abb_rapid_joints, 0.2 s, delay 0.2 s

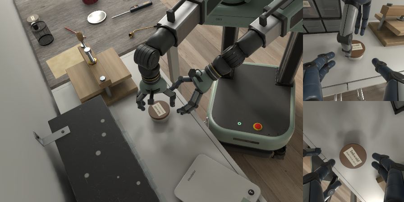R joints 21 89 111 0 -89 54, 546 -362 75, 0 0 -100, 25 -97 0, 89, tips 0 -54 146, 12 53 147, -12 53 147. L joints -41 75 51 37 -23 46, 506 -297 70, 46 -70 -55, -84 -54 0, 90, tips 0 54 145, 12 -53 147, -12 -53 147. Torso joints 598. Camera 1073 -104 902, -52 -28 -81, -28 95 -14
T_ROB_R: MoveAbsJ [21.2,89.1,111.1,0.2,-89.0,54.4], vmax, fine, tool0;
T_ROB_R: g_MoveTo 89.5;
T_ROB_R: Set_thumb [0.0,-53.8,145.9];
T_ROB_R: Set_index [11.5,52.7,146.7];
T_ROB_R: Set_middle [-11.5,52.7,146.7];
T_ROB_L: MoveAbsJ [-40.5,74.7,50.9,37.3,-23.2,45.8], vmax, fine, tool0;
T_ROB_L: g_MoveTo 89.7;
T_ROB_L: Set_thumb [0.0,54.0,145.3];
T_ROB_L: Set_index [11.5,-52.8,146.6];
T_ROB_L: Set_middle [-11.5,-52.8,146.6];
Set_torso [598.5];

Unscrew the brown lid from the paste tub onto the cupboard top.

T_ROB_R: MoveAbsJ [21.1,88.1,111.3,0.2,-88.1,54.5], vmax, fine, tool0;
T_ROB_R: g_MoveTo 90.0;
T_ROB_R: Set_thumb [0.0,-54.1,145.9];
T_ROB_R: Set_index [11.5,53.5,146.6];
T_ROB_R: Set_middle [-11.5,53.5,146.6];
T_ROB_L: MoveAbsJ [-40.7,73.6,59.4,38.6,-22.3,44.5], vmax, fine, tool0;
T_ROB_L: g_MoveTo 90.2;
T_ROB_L: Set_thumb [0.0,54.1,145.2];
T_ROB_L: Set_index [11.5,-52.5,146.6];
T_ROB_L: Set_middle [-11.5,-52.5,146.6];
